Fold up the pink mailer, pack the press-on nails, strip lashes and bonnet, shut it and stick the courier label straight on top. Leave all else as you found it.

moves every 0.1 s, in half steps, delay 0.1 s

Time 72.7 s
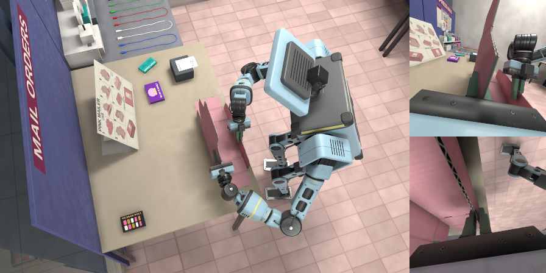C565 R553910433509586450595507529015e571890528 L519886410470500596595504530003e604889323

R489490550496500510500 L500504500500500503500
R481482597492500520510
R476484623495500526500e544480620
R475492627499500524500e549470617 Le497494497
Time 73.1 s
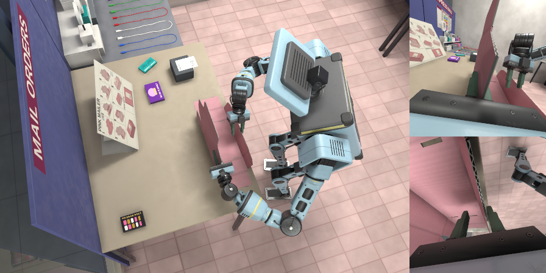C565 R550908446501585447594517529040e575890538 L519887409470500595595505530003e604889323

R472496621504502520500
R469500621505504515490
R467508620504500501500 L500500500
R461516609501498487500
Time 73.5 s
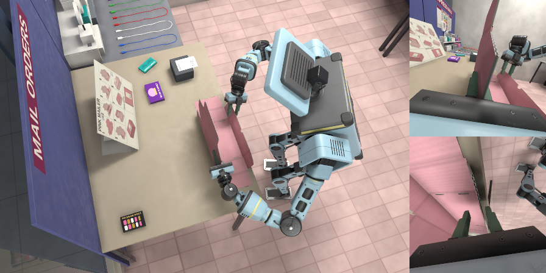C565 R544907473488585449591529528030e587883562 L519887409470500595595505530003e604888323

R448506558488496478500
R441492505475494474500
R441484467470492480500
R450484451471494487500
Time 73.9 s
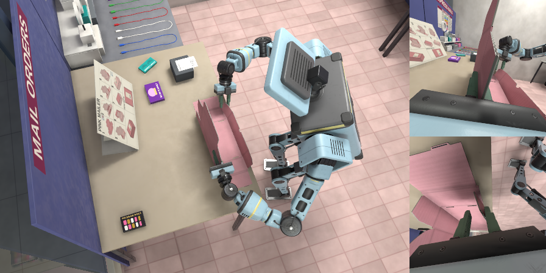C565 R533908482504580440594518529031e588880566 L519887409470500595595505530003e604888323

R467488439479496494500
R484492433487498496500
R502498431
R516502439
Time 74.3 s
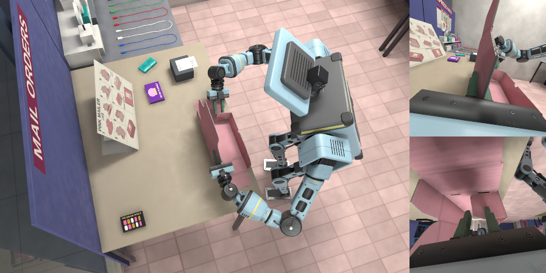C565 R527905469510570429594517530030e581884555 L519887409471500596595505529003e604888323

R529506448e498508487
R531508464
R500502506
R462494549499500499526
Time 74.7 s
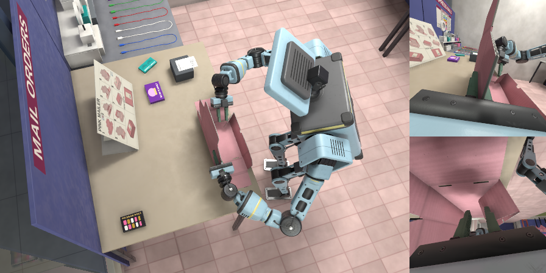C565 R532906460510570430594517530030e579886552 L519887409471500596595505529003e604888323

R435502581493500490500
R427514593488498481539
R429516585488498478500
R436510563489498482500
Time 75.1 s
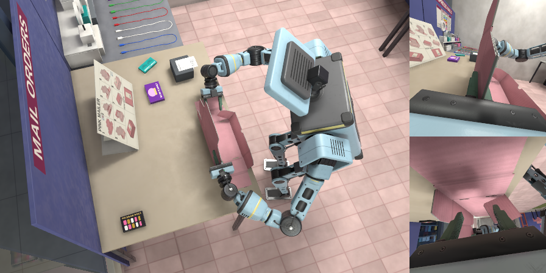C565 R518908477517565426595509529075e578883553 L519887410471500596595505529003e604888323

R440508553491498483500
R443506543492500485523 L500500500500500500500
R445506515495500490500
R453506483
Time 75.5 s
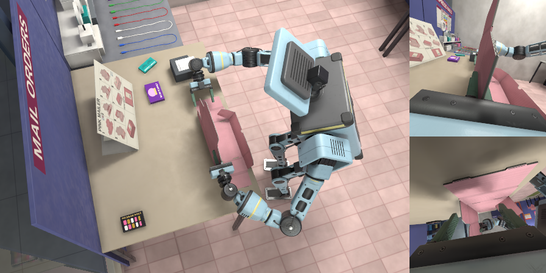C565 R505909488524557422596500530099e569878545 L519887410471500596595505529003e604888323

R487506444
R527506427
R557506457
R571502498504502501500e555536565
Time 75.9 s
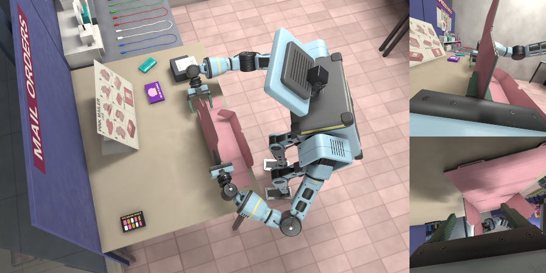C565 R506911477525557422595499530101e565877537 L519887410470500596595504530003e604888323

R570500513519502506500e549516570
R561500502534500510481e530496556
R544502467541498511500
R530504435541498511496
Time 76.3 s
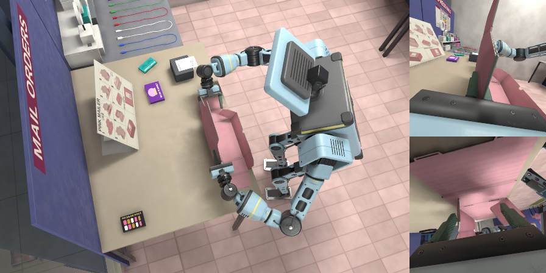C565 R519911477521571433596499529091e574881550 L519887410471500596596504529003e604888323

R525506411539498511500
R525510403536500512526
R522510400526500508500
R514508406514498505500
